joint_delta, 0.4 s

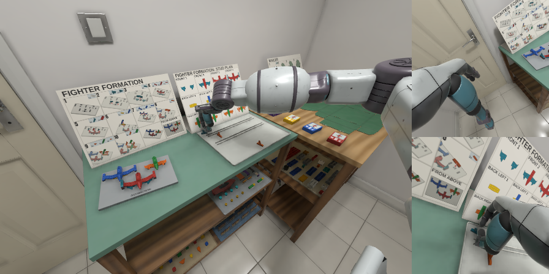R joints 141 68 -114 109 54 -58 67, 791 -407 35, 6 -2 -100, 97 -23 7, 0, tips 24 44 133, 27 72 136, 9 54 93. L joints 117 86 -52 137 82 -87 51, 540 345 244, 0 0 -100, -100 0 0, 119, tips 22 14 152, 30 -130 154, 6 -130 154. Torso joints 284. Base. Head -34 36. Camera 249 -49 449, 68 -45 -58, -55 -83 0

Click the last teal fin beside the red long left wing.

R475493501501465511532500t500500500i500500500m500500500 B500500500 E501500
